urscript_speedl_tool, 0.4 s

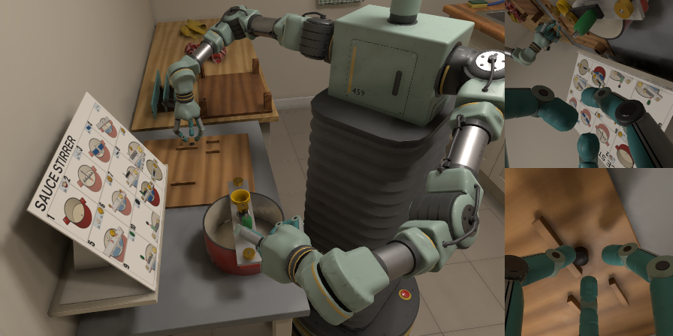R -251 740 1138, 0 100 0, 82 0 57, 29, tips 0 -23 147, 20 11 146, -19 11 147. L -7 532 464, -43 47 77, -1 85 -52, 10, tips 0 0 147, 16 -10 108, -16 -10 108. Base. Camera 788, -2 62 79, 100 3 0

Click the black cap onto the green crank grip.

speedl(in_tool([-0.001, 0.000, 0.022, 0.00, 0.00, 0.00]), a=5) # right
rq_move(202) # right
set_thumb([0.000, 0.000, 0.000]) # right
set_index([0.000, 0.000, 0.000]) # right
set_middle([0.000, 0.000, 0.000]) # right
speedl(in_tool([0.000, 0.000, 0.000, 0.00, 0.00, 0.00]), a=5) # left
rq_move(237) # left
set_thumb([0.000, 0.000, 0.000]) # left
set_index([0.000, 0.000, 0.000]) # left
set_middle([0.000, 0.000, 0.000]) # left
set_base([0.000, 0.000, 0.000])
